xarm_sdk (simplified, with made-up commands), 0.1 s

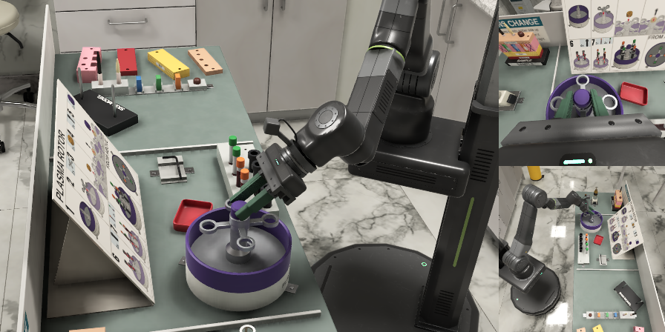R 276 678 170, 63 41 -66, 55 -83 1, 32. Base. Camera -34 1623 932, 25 -79 -56, -95 -32 4
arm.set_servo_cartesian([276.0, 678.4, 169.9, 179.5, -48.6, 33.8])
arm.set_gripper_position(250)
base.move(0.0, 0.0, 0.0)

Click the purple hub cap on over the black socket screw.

arm.set_servo_cartesian([275.7, 677.6, 158.6, 179.4, -48.3, 33.9])
arm.set_gripper_position(153)
base.move(-0.2, 0.0, 0.0)
